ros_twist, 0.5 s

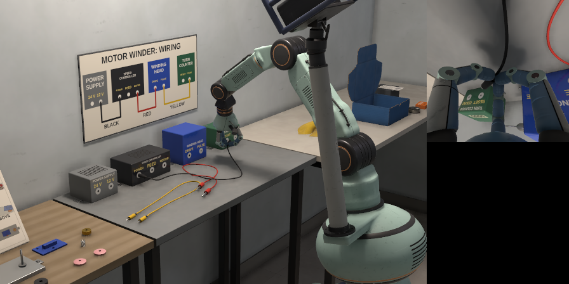R 540 -118 865, 12 -24 -96, 86 50 -1, 3, tips 0 -14 133, 1 3 131, -9 6 132. Base. Camera -852 1686 1616, 60 -74 -31, -78 -63 0

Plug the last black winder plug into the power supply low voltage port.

twist: {linear: {x: 0.016, y: 0.283, z: 0.009}, angular: {x: 0.01, y: 0.01, z: 0.58}}
gripper: {position: 0.000}
thumb: {thumb_x: 0.000, thumb_y: 0.004, thumb_z: -0.002}
index: {index_x: -0.004, index_y: 0.000, index_z: -0.004}
middle: {middle_x: 0.004, middle_y: -0.003, middle_z: -0.004}
cmd_vel: {linear: {x: 0.000, y: 0.000}, angular: {z: 0.000}}
